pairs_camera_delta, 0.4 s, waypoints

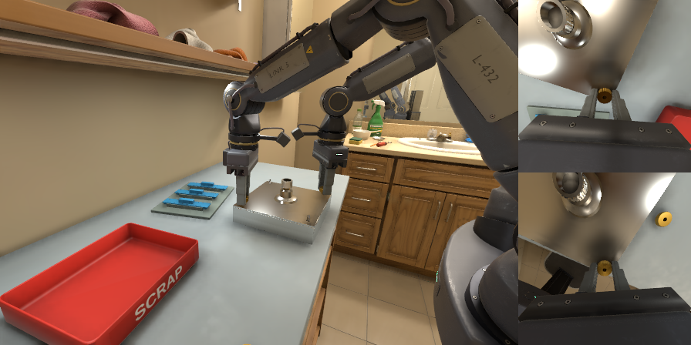R 176 41 646, -3 95 31, -13 -31 94, 25. L -38 58 575, -4 95 32, -19 31 -93, 25. Base. Camera 301, 3 -95 -31

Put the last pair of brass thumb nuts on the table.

R: position x=+1 y=+0 z=+0 rotation rx=+1.6 ry=-52.6 rz=-17.5 grip=-6 | L: position x=+0 y=+0 z=+0 rotation rx=+2.1 ry=-52.9 rz=-18.2 grip=-5
